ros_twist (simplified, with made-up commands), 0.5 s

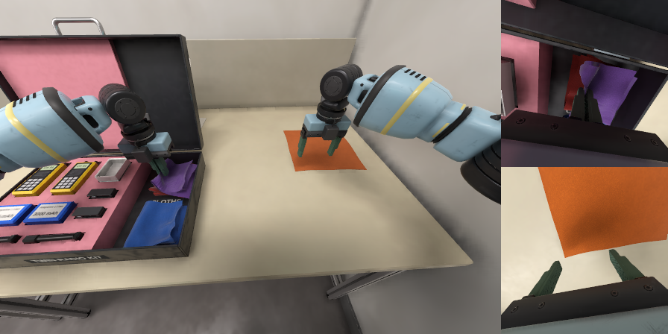R 630 -208 72, 0 0 -100, 6 -100 0, 89. L 564 263 52, 0 -4 -100, 6 -100 4, 3. Base. Head 0 45. Camera 219 0 417, 71 0 -71, 0 -100 0

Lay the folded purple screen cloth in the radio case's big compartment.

right_twist: {linear: {x: 0.000, y: 0.000, z: 0.000}, angular: {x: 0.00, y: 0.00, z: 0.00}}
right_gripper: {position: 0.089}
left_twist: {linear: {x: -0.002, y: 0.024, z: -0.017}, angular: {x: 0.00, y: 0.00, z: 0.00}}
left_gripper: {position: 0.000}
cmd_vel: {linear: {x: 0.000, y: 0.000}, angular: {z: 0.000}}
head: {pan: 0.00, tilt: 0.00}
